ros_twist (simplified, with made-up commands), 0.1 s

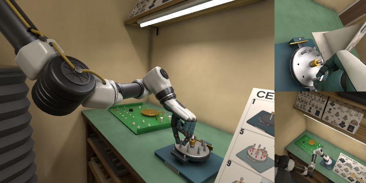R 325 -604 74, -20 0 -98, 0 -100 0, 0, tips 15 38 124, 16 57 125, 7 45 64, -10 42 57, -22 41 52. Base. Camera -162 -671 323, 88 43 -19, 44 -90 4

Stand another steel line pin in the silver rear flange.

twist: {linear: {x: 0.000, y: 0.000, z: 0.000}, angular: {x: 0.00, y: 0.00, z: 0.00}}
gripper: {position: 0.000}
thumb: {thumb_x: 0.000, thumb_y: -0.027, thumb_z: 0.005}
index: {index_x: 0.000, index_y: 0.025, index_z: 0.005}
middle: {middle_x: 0.000, middle_y: 0.000, middle_z: 0.000}
ring: {ring_x: 0.000, ring_y: 0.000, ring_z: 0.000}
little: {little_x: 0.000, little_y: 0.000, little_z: 0.000}
cmd_vel: {linear: {x: 0.000, y: 0.000}, angular: {z: 0.00}}
